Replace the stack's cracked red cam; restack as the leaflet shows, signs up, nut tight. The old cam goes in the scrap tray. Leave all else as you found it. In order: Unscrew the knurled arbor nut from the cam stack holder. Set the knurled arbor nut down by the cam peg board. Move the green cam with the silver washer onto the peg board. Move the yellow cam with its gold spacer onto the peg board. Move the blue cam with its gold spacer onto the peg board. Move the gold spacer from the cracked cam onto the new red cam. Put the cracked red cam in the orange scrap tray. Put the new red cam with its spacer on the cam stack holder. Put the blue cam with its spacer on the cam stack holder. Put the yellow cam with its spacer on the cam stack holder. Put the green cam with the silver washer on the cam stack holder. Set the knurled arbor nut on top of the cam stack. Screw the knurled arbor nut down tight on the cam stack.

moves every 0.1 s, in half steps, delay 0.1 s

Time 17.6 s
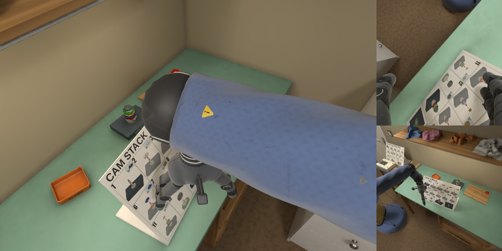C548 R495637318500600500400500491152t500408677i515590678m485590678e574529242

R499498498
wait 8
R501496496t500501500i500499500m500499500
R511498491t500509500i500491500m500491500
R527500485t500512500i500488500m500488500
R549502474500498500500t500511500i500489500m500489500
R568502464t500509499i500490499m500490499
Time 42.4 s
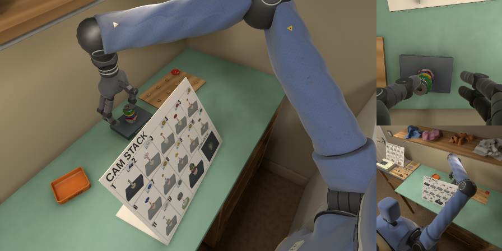C548 R428655411499600500440500420074t500450676i515548678m485547678e539560402

R457502513e451512475
R460496490t500501500
R469494474
R484496463t500503500
R498498455t500506500
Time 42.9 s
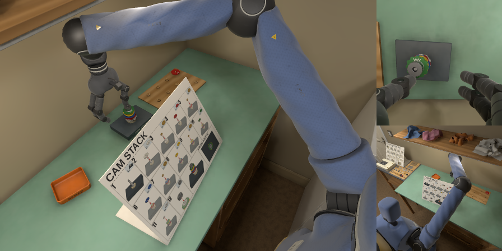C548 R418656412500600500441500419080t500445677i515547678m485547678e530561396

R519498452t500508500
R540500457t500507500
R552502478t500505500
R548498507
R535500526t500496500
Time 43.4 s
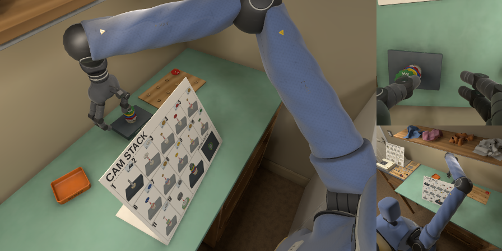C548 R425655404499600501442500419068t500457676i515547678m485547678e538559401

R520502535t500494500e511504512
R500500541t500490501
R482500542t500488501
R465506531t500490501
R458506515t500495501
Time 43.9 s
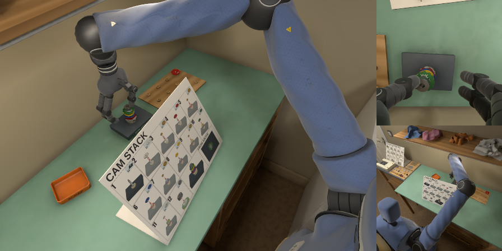C548 R426655413500600500440500420076t500449676i515547678m485547678e536560400

R459498493
R468494477t500501500
R483496461t500504500
R497498454t500506500
R519498452t500509500
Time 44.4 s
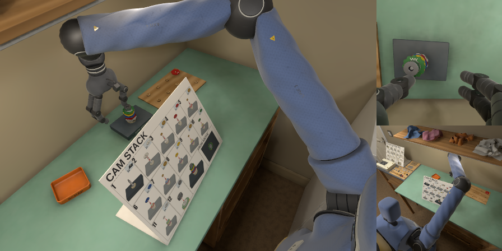C548 R417656410499600500441500419081t500444677i515547678m485547678e530561396

R541500459t500507500e531492519
R553502479t500504500e540494530
R548498507
R535500526t500497500
R520502535t500495500
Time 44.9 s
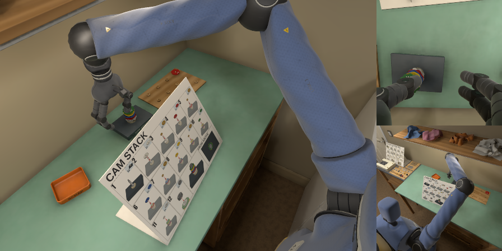C548 R427655405499600501441500419068t500457676i515547678m485547678e540559402

R500500541t500492501
R485502543t500490501
R484506537t500491501
R494506522
R503498510t500499500
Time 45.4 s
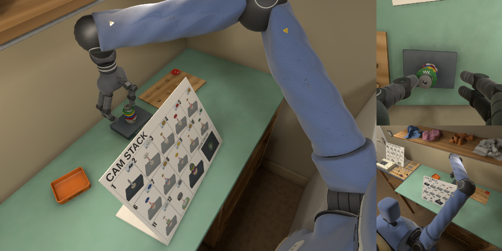C548 R426656415500600500440500420076t500448677i515547678m485547678e538561402

Rt500502500
Rt500503500
Rt500503500
hold
hold
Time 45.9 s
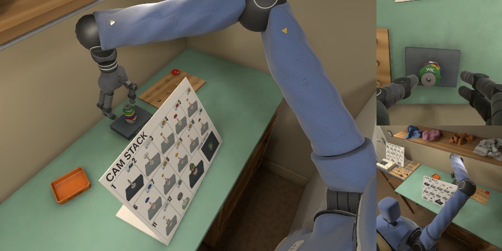C548 R427656416499600500441500419075t500450677i515547678m485547678e539561403

R499496489
R496496484
R481498490
R465498499
R457498490
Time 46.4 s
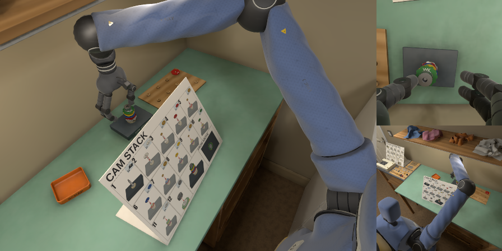C548 R424656415499600500441500420076t500448677i515547678m485547678e535561400

R463498475t500503500e458506471
R480498461t500504500e475502480
R496496452
R519496452
R541498459t500503499
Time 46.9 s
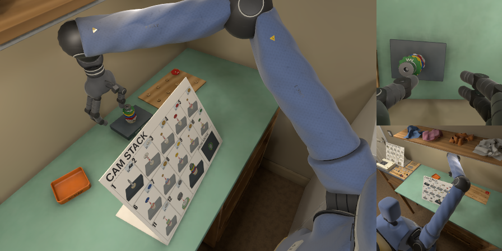C548 R418656407499600500442500418072t500453677i515548678m485547678e531561397

R548496484t500499500
R545498507t500498500
R533500525t500495500
R520500535t500493501
R500500541t500491501
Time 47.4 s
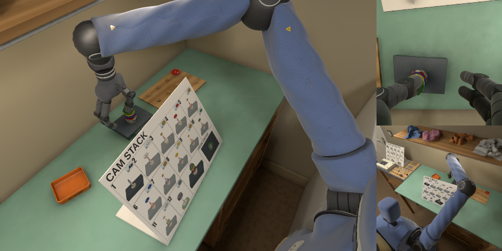C548 R428655407499600500441500419066t500459675i515547678m485547678e541560403

R481500543t500489501e473506488
R462504531t500493501e455510477
R456500511e449516478
R460496490e455514477
R467494475t500502500e463508479
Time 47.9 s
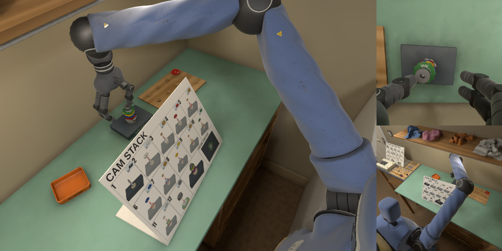C548 R421656415500600499441500420079t500446677i515547678m485547678e532562398

R480496461t500504499
R495496455t500506499
R519498452t500508499
R541496459t500506500e531484510
R552498482e542476509
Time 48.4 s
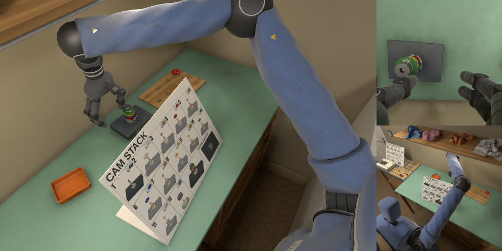C548 R419656405500600500442500418071t500453676i515547678m485547678e534559397

R548498507t500499501
R534500524t500496501
R521500537t500495501
R500500544t500491501
R482500545t500489501
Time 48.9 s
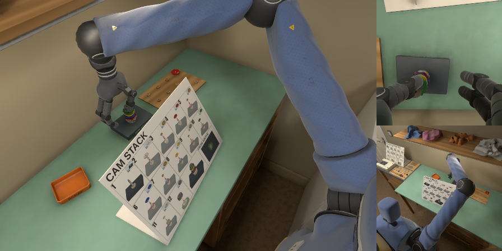C548 R429655408500600500440500420067t500458676i515547678m485547678e541557400

R461502533t500492500
R454502512
R460496490
R469494474t500501500e465504474
R483496461t500503500
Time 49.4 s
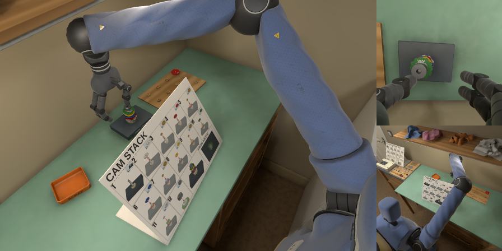C548 R419656413500600500441500420079t500446677i515547678m485547678e531560395

R494496453t500505500
R519498452t500507500
R541498459
R553498484t500501500
R549498509t500499500
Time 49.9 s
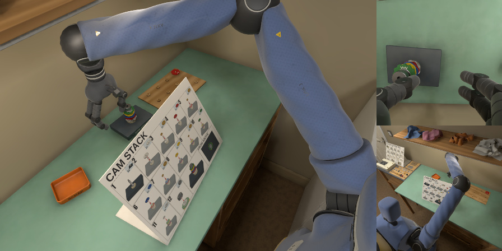C548 R422656403499600501442500419071t500453677i515547678m485547678e537557397

R534500527499502498500t500497500
R521500537t500494500
R500498541t500491501
R482498545t500489501
R461500533t500494500e460512481
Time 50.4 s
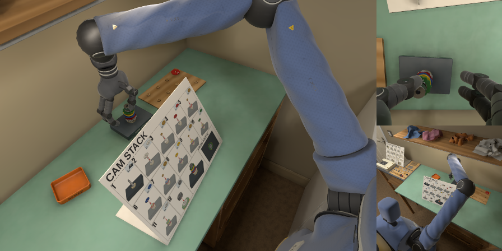C548 R428655411500600500440500420075t500450677i515547678m485547678e539558400

R457500513t500498500
R462496489t500500501
R470496476t500503500
R481496462t500505500
R494498453t500506499
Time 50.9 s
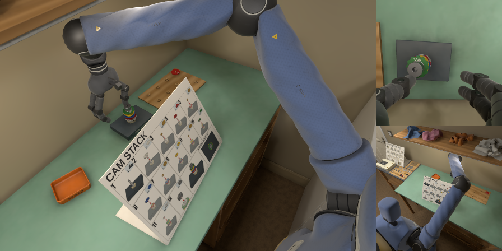C548 R418656412500600500441500419078t500447677i515547678m485547678e530559394

R517498453t500505499
R541496463t500501500
R548496487
R546498508t500498501e537494525
R533500525t500496501e526498517
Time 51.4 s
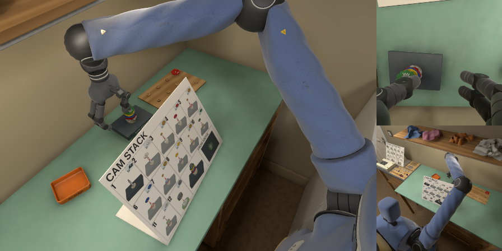C548 R425655404500600501441500419069t500456676i515547678m485547678e538557398

R520498535t500494501
R500500541t500494500
R484500541t500495500
R484500529
R496496518
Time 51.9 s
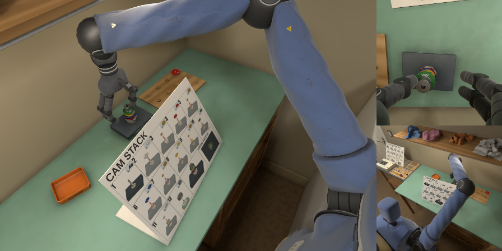C548 R427656414500600500441500420076t500449677i515547678m485547678e538558399

R502494508t500502500
R504496502
Rt500502500
hold
R500496496t500504497i500495494m500495494
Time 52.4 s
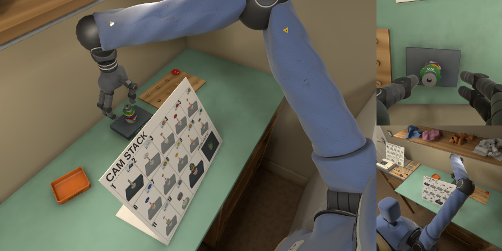C548 R427656416500600500441500419075t500450677i515547678m485547678e538558400

R500490496t500509490i500487482m500487482
R501482497t500512484i500488483m500488483
R505484502500506500500t500512485i500489488m500490488
R510492506500514500500t500509490i500490496m500490496
R512498509500520500500i500491499m500491499
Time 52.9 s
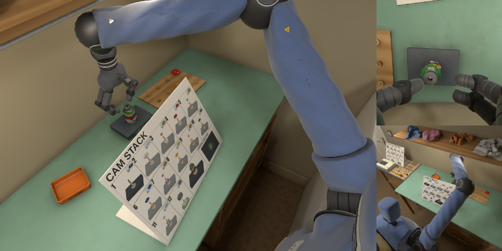C548 R428653417500600500437500422043t500466660i515531660m485531660e539558400

R512500509500522500500t500503499i500495500m500495500
R511500507500524500500t500504500i500497500m500496500e501508511
R510504506500524500500t500506501i500498500m500498500
R507506505502520499500t500499500i500497500m500497500
R506512503502516499500t500502498i500494498m500495498
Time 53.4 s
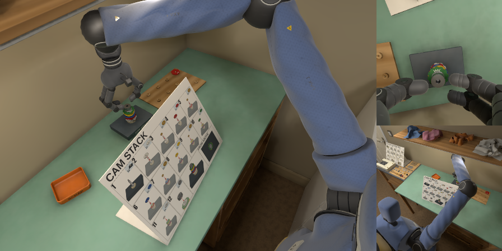C548 R430655419500600500422500437030t500472659i515524660m485524660e542559403

R502520499500510500500t500501500i500499500m500499500
R502526499t500507498i500496498m500496498
R501516497t500503501i500503501m500502501
hold
hold
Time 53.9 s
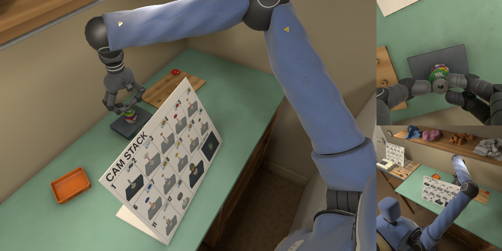C548 R431659420500600500420500440025t500475658i515523659m485522659e542562406

Rm500502501
Rt500504500i500496500m500496500
Rt500505500
Ri500495500m500495500
R501498497t500504500i500495500m500495500
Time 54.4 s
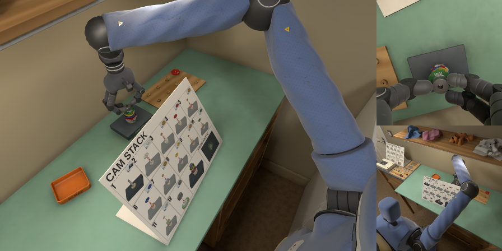C548 R431659420500600500420500440019t500479658i515520660m485520660e542562406

Rt500498500i500495500m500495500
Rt500499499i500499499m500499499
Rt500502498i500498498m500498498
Rt500506497i500498498m500498498
R502496499500498500500
R501496497500484500500t500506498i500496499m500496499
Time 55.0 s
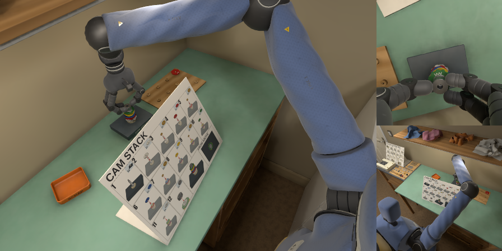C548 R431659420500600500420500440017t500479657i515519660m485518660e542562406

R501496497500466500500i500495498m500495498
R501496497500444500500e495486482
R499496498500432500500i500494498
R499496498500444500500
R501496497500462500500
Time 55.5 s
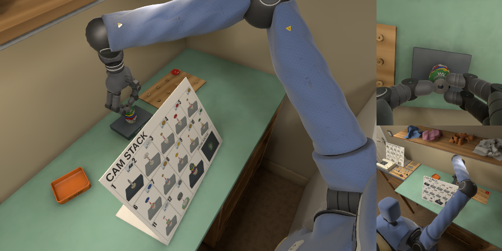C548 R431659420500600500455500411016t500480658i515519660m485518660e542558402

R501492497501482502500
R501488497
hold
hold
hold
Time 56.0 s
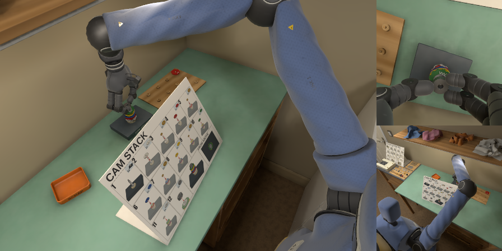C548 R431658420500600500463500407016t500480658i515519660m485518660e542557402

R499494498
R503488501
R517486518502504499500
R534486540500510500500e519498512
R550488564500514500500e533500522
R563490579500516500500e541504532
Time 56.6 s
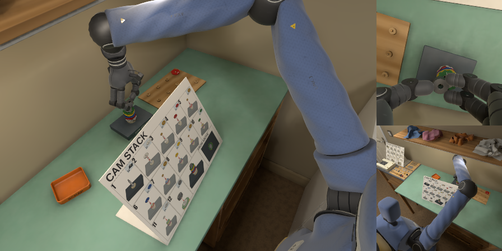C548 R435656426500600500458500409016t500480658i515519660m485518660e548556404

R570496587500518500500e546508536
R568500588500518500500
R568504588502518499500
R567506586502520499500t500504499i500494496m500494497
R569510585502522499500e534518531
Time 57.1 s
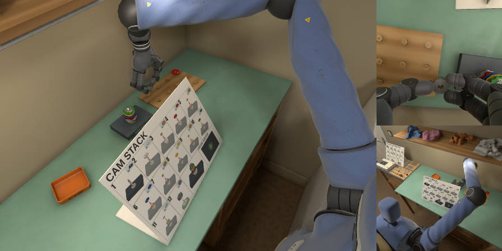C548 R454656450499600500444500417016t500480658i515519660m485518660e562558414

R567514586502520499500e531520531
R567520586502520499500e530524533
R565526583502520499500e529528534
R555534570502518499500e522532536
R544538553502516499500e516534532
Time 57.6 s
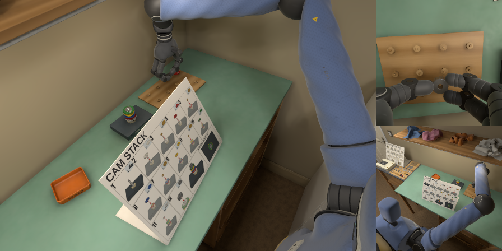C548 R471663474500600500429500430016t500479658i515519660m485518660e572564422

R527536531502514499500e510530526
R512526514502510499500e502524520
R504512503500506500500e497514511
hold
hold
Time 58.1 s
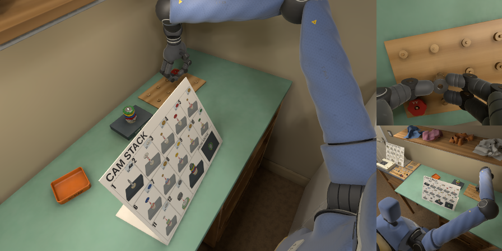C548 R476671480500600500423500437016t500479658i515519660m485518660e574568426

hold
R497508499
R494518501
R496526500e493532520
R499524498e501540527
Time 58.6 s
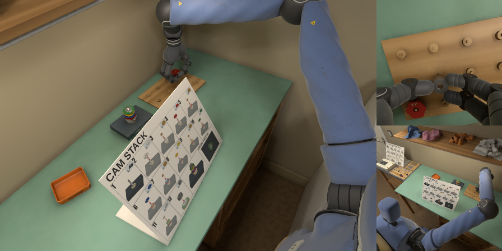C548 R475673481500600500423500437016t500479658i515519660m485518660e573571428

R502520499e502534524
R502514499
R500510496
R500508496
R501504497
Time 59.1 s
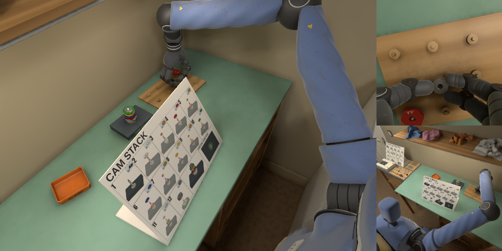C548 R475679481500600500423500437016t500479658i515519660m485518660e574575431

hold
hold
Rt500503499i500496498m500496498
R501498497t500501499i500498499m500499499
Rt500499500i500501500m500501500
